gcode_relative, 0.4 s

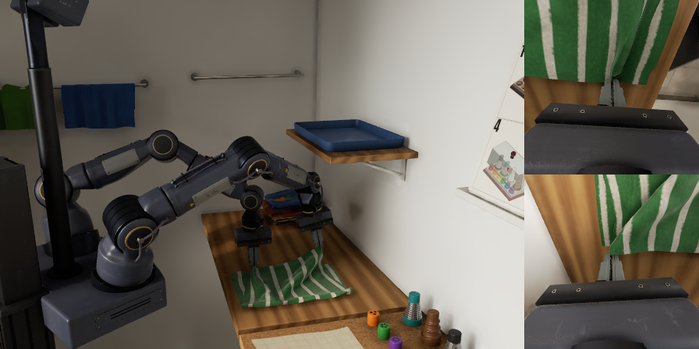R 676 -310 70, 18 -11 -98, -82 54 -21, 2. L 496 -186 28, 0 0 -100, -84 55 0, 2. Base. Camera -507 -1202 729, 69 67 -27, 69 -72 -1

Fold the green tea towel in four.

T1 G91 G1 X-1.1 Y-3.0 Z5.6 A-1.9 B-2.3 C0.0 S0.0
T2 G91 G1 X-2.2 Y-3.3 Z12.3 A-1.0 B-1.1 C0.0 S1.0
